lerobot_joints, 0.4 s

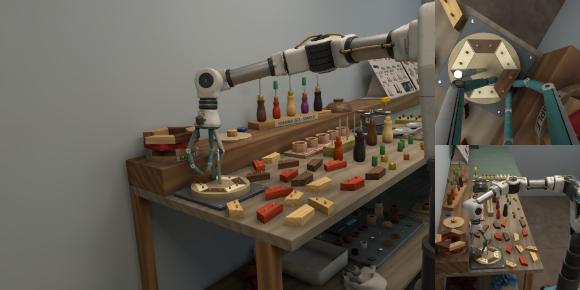R joints 90 19 -103 49 -73 74 -146, 694 -50 50, -1 17 -99, 99 -12 -3, 31, tips 0 -32 199, 13 11 197, -14 11 198. Torso joints 374. Base. Camera -88 833 403, 62 -75 -22, -78 -62 -7
{"j1.pos": 90.0, "j2.pos": 19.0, "j3.pos": -103.2, "j4.pos": 49.0, "j5.pos": -73.4, "j6.pos": 74.4, "j7.pos": -145.8, "grip.pos": 18, "thumb_x.pos": 0.0, "thumb_y.pos": -31.6, "thumb_z.pos": 199.5, "index_x.pos": 13.4, "index_y.pos": 11.0, "index_z.pos": 197.4, "middle_x.pos": -13.5, "middle_y.pos": 10.9, "middle_z.pos": 197.5, "t1.pos": 373.5, "forward.pos": 0.0, "left.pos": 0.0, "turn_left.pos": 0.0}

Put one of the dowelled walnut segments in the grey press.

{"j1.pos": 89.4, "j2.pos": 18.7, "j3.pos": -103.4, "j4.pos": 48.2, "j5.pos": -73.3, "j6.pos": 73.9, "j7.pos": -146.2, "grip.pos": 17, "thumb_x.pos": 0.0, "thumb_y.pos": -32.4, "thumb_z.pos": 199.5, "index_x.pos": 14.3, "index_y.pos": 11.2, "index_z.pos": 197.4, "middle_x.pos": -12.6, "middle_y.pos": 11.0, "middle_z.pos": 197.5, "t1.pos": 376.9, "forward.pos": 0.0, "left.pos": 0.0, "turn_left.pos": 0.0}
